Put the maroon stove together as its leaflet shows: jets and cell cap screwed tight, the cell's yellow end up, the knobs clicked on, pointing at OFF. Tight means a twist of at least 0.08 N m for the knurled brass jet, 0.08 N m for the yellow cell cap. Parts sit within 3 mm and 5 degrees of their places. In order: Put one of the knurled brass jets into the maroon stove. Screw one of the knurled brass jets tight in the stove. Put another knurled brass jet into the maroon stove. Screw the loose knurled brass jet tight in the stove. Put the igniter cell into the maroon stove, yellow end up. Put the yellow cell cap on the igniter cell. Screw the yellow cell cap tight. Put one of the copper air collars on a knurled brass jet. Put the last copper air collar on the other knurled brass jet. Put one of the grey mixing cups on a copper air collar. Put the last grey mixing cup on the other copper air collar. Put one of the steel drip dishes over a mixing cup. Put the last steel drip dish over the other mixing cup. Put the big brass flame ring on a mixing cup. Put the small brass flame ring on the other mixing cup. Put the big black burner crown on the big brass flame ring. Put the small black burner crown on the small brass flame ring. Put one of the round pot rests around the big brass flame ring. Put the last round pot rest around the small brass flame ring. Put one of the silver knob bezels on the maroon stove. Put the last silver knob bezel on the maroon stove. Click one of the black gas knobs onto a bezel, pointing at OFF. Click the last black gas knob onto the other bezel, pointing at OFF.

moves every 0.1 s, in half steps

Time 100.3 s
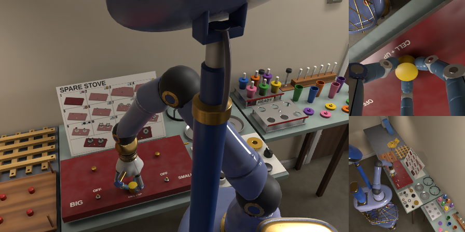C539 R461713424500600500441500580026t500479646i518510646m482511646e503588391

R501498498501616498500
R501498498501586498500
R500498500500552500500
R500498500502522501500m516488491
hold
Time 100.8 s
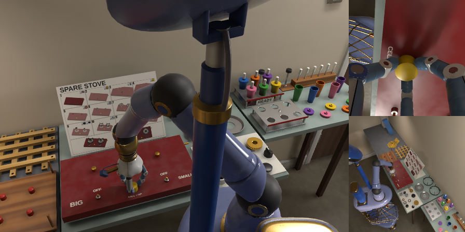C539 R461713424500600500503500600026t500479646i518510646m482510646e499589386

R501498498500500500500
hold
R500498500500504500500
R500498500500528500500
R501498498500552500500m516487491
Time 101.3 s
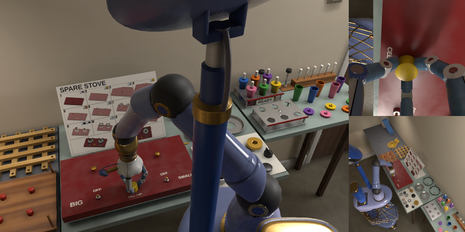C539 R461713424500600500511500599026t500479646i518510646m482510646e499589385

R501498498500554500500
R501498498500542500500
R500498500500532500500
R500498500500530500500
R500498500500532500500
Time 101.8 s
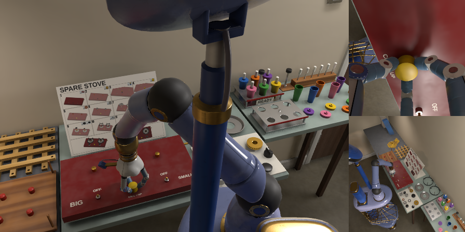C539 R461713425500600500547500588026t500479646i518510646m482511646e497590383

R501498498500532500500m515486491
R501498498500532500500
R500500500500530500500
R500500500501522498500
R498498499500516500500
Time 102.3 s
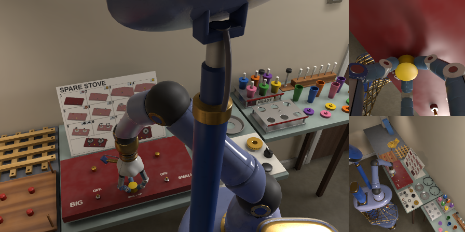C539 R462713424500600500568500574026t500479646i519509646m482511646e496591381

R500498500500512500500i483493492m514485491
R500498500500512500500
R500500500500498500500
hold
Ri482494492m514485490
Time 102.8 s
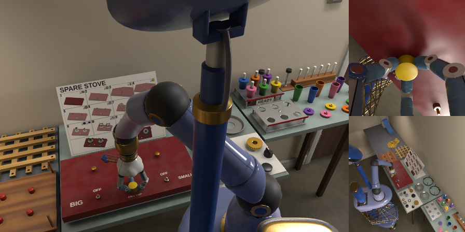C539 R462713424500600500570500571026t500478646i519509646m482510646e496591381

R500500500500500500500
hold
Rt500508497i489496496m509491495
R500498500500500500500t500501499i498499499m502498499
Rt500499500i501500500m499500500
Rt500499500i501501500m499500500
R500492500t500499500i501501500m498500500
R500480500t500498500i502501500m498501500
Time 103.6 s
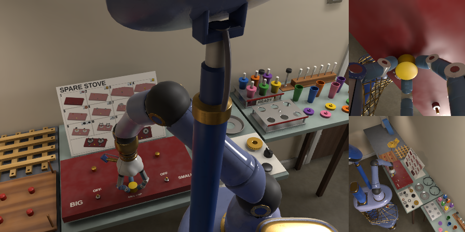C539 R462712424500600500570500572031t500476647i521511647m480511647e496590380

R508464502500502500500t500494500i505504500m494503500
R531448506m495503500
R561444512500504500500t500497500
R596458522500508500500t500499500
R622476528498510499500
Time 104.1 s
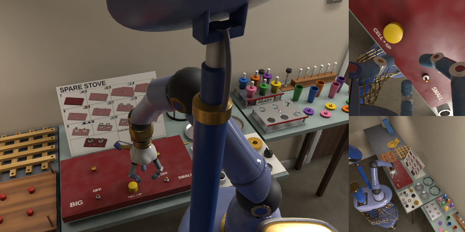C539 R476701428499600500573500569042t500471647i525514647m475514647e508582379

R635492529499510497500
R637504528499510497500
R636514530501510498500
R636518530501510498500
R636522530501510498500
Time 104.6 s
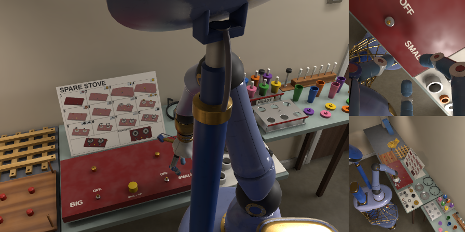C539 R512703436499600500579501562043t500471647i526514647m474514647e523576386

R636526530500510500500e523504544
R636528530499510497500e521510554
R636530530499510497500e527512564
R636532530501510498500e533516574
R630532529501508498500
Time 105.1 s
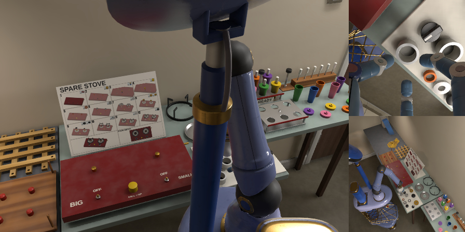C539 R547711444499600500584501555043t500471647i526514647m474514647e531578402

R617528525501508498500
R593524518501506498500
R563516512501504498500
R537510507501504498500
R515504505
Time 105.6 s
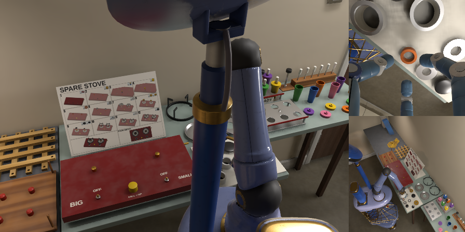C539 R566715448500600500586501551043t500471647i526514647m474514647e540582414

hold
R500500500
hold
R500504500
R500516500
R502530501
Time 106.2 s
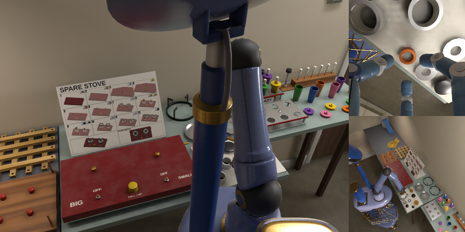C539 R566717448500600500586500551043t500471647i526514647m474514647e540583416

R502542501
R501544498t500504500i496498500m504498500
R499534497t500505500i495498500m505498500
R500520500t500505500i495498500m505498500
R500510500t500505500i495497500m505497500
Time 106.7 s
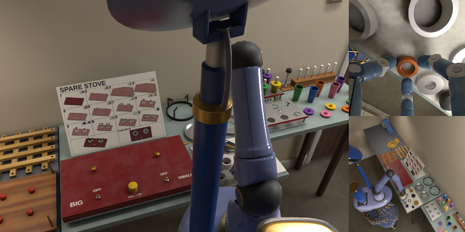C539 R566726448500600499586500551034t500475647i522513647m478513647e544589423

Rt500505500i495497500m505497500
Rt500505500i495497500m505497500
R500498500t500501500i497498499m502499499
Rt500505498i492495496m507496496
Rt500509495i487492493m512493493
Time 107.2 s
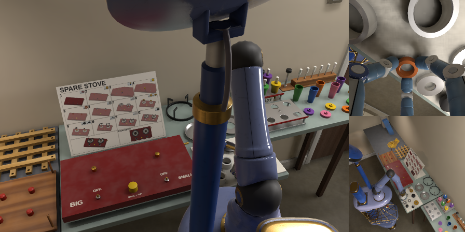C539 R566727448500600500586500551027t500478647i519511647m481511647e544589424

Rt500511494i486492492m514492492
Rt500511495m513493494
R498494499m513493494
R496484500t500510496
R485470499
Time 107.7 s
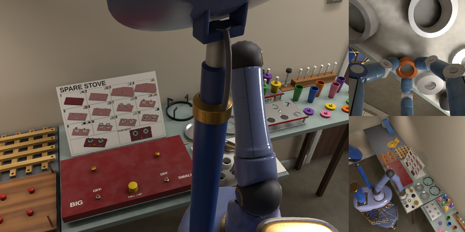C539 R565725448500600500586500551026t500479646i518510646m482510646e543588422

R462456500
R433448501
R403450502
R385456500
R374464499
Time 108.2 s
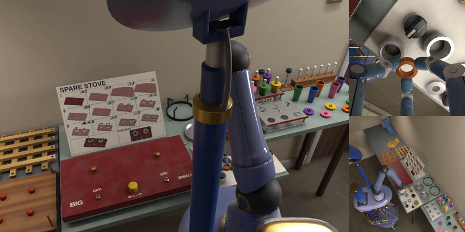C539 R546713448500600500586500551026t500479646i518510646m482510646e530581407

R371470500e436496445
R369476501e438504453
R367480500
R369484499
R369486499500500500500
